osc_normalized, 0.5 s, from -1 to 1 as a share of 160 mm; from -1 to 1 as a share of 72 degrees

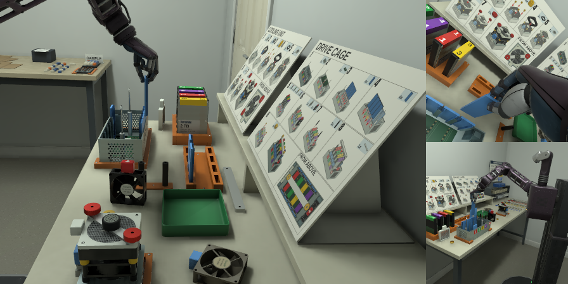R 537 -55 236, 0 0 -100, 92 -39 0, 0, tips 12 31 105, 21 43 105, 5 44 106, -8 35 49, -18 34 44. Base. Camera 244 -1042 458, 43 82 -37, 89 -44 6

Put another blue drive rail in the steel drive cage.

[-0.409, 0.508, -0.033, -0.006, -0.021, -0.020, 1.00, 0.000, 0.000, 0.000, 0.000, 0.000, 0.000, 0.000, 0.000, 0.000, 0.000, 0.000, 0.000, 0.000, 0.000, 0.000, 0.000, 0.000, 0.000]
